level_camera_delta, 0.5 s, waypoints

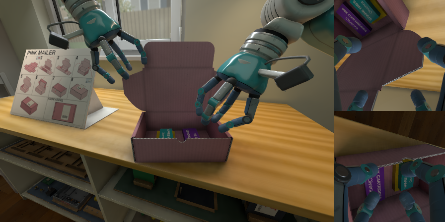R 92 117 226, -45 89 -1, -64 -31 70, 40, tips 0 -26 123, 27 0 123, 0 27 123, -27 0 123. L -105 33 339, 46 88 16, -87 47 -11, 85, tips 0 50 123, 49 0 123, 0 -49 123, -49 0 123. Base. Head 0 24. Camera 237, 0 41 91, 100 0 0

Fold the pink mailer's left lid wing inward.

R496522498500500500497t500502500i498500500m500498500r502500500 L500502500500500500501t500500500i500500500m500500500r500500500 B500500500
